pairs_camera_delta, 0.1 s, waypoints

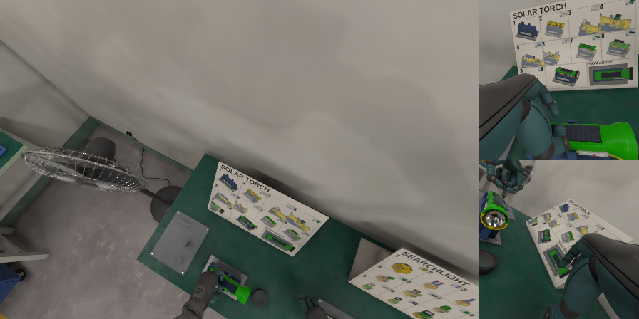R 224 507 749, -14 -3 99, -41 -91 -8, 51, tips 15 2 124, 15 91 125, 6 44 75, -10 40 66. L -64 436 755, 38 35 85, -10 94 -34, 5, tips 17 -33 106, 18 -62 108, 6 -43 74, -10 -40 66. Base. Head 6 69. Camera 1789, 0 -36 -93

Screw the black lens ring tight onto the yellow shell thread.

R: position x=-77 y=+13 z=+30 rotation rx=-11.9 ry=+3.4 rz=-5.0 grip=-1 thumb thumb_x=+0 thumb_y=+0 thumb_z=+0 index index_x=+0 index_y=-1 index_z=+0 middle middle_x=+0 middle_y=+0 middle_z=+0 ring ring_x=+0 ring_y=+0 ring_z=+0 | L: position x=-5 y=-1 z=+4 rotation rx=-1.0 ry=+4.7 rz=-13.7 grip=+1 thumb thumb_x=+0 thumb_y=+1 thumb_z=+0 index index_x=+0 index_y=+0 index_z=+0 middle middle_x=+0 middle_y=+0 middle_z=-1 ring ring_x=+0 ring_y=+0 ring_z=+0 | base forward=+0 left=+0 turn_left=+0.0 | head pan=-0.9 tilt=+0.1
